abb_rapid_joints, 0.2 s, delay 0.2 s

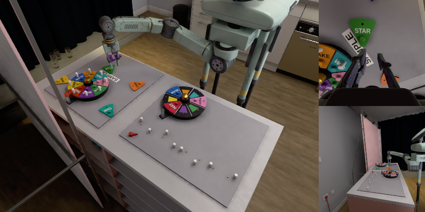R joints 93 104 -83 63 100 -103 93, 538 -541 87, 0 1 -100, -86 52 1, 30. Torso joints 599. Base. Camera 1235 345 855, -54 -43 -72, -61 79 -1
MoveAbsJ [92.8,104.2,-83.2,63.1,100.2,-102.6,93.5], vmax, fine, tool0;
g_MoveTo 30.5;
Set_torso [599.4];
Set_base [0.0,0.0,0.0];

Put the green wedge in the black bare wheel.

MoveAbsJ [86.2,102.4,-85.7,47.7,96.6,-101.5,85.0], vmax, fine, tool0;
